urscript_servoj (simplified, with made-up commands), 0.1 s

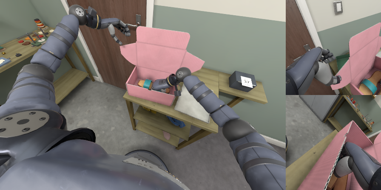R joints 56 7 -63 71 79 -70 -53, 514 96 34, 4 3 -100, -21 98 2, 14, tips 15 29 123, 21 63 125, 4 53 124, -12 57 120, -28 83 109. L joints 57 61 -33 78 104 -62 -8, 631 360 296, 15 -53 -84, -91 25 -32, 57, tips 15 -10 124, 21 -82 125, 4 -83 125, -12 -84 122, -28 -85 109. Torso joints 664. Base. Camera 117 29 585, 53 23 -82, 39 -92 0
right: servoj([0.9701, 0.1254, -1.1048, 1.2466, 1.3711, -1.2197, -0.9229])
right: rq_move(219)
right: set_thumb([0.015, 0.029, 0.123])
right: set_index([0.021, 0.063, 0.125])
right: set_middle([0.004, 0.053, 0.124])
right: set_ring([-0.012, 0.057, 0.120])
right: set_little([-0.028, 0.083, 0.109])
left: servoj([1.0004, 1.0610, -0.5761, 1.3627, 1.8089, -1.0744, -0.1326])
left: rq_move(103)
left: set_thumb([0.015, -0.010, 0.124])
left: set_index([0.021, -0.082, 0.125])
left: set_middle([0.004, -0.083, 0.125])
left: set_ring([-0.012, -0.084, 0.122])
left: set_little([-0.028, -0.085, 0.109])
set_torso([0.664])
set_base([0.000, 0.000, 0.0000])

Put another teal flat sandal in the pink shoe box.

right: servoj([0.9723, 0.1257, -1.1039, 1.2495, 1.3711, -1.2214, -0.9193])
right: rq_move(163)
right: set_thumb([0.015, 0.015, 0.124])
right: set_index([0.021, 0.077, 0.125])
right: set_middle([0.004, 0.072, 0.125])
right: set_ring([-0.012, 0.073, 0.121])
right: set_little([-0.028, 0.094, 0.107])
left: rq_move(102)
left: set_index([0.022, -0.083, 0.125])
set_base([0.000, 0.000, -0.0001])
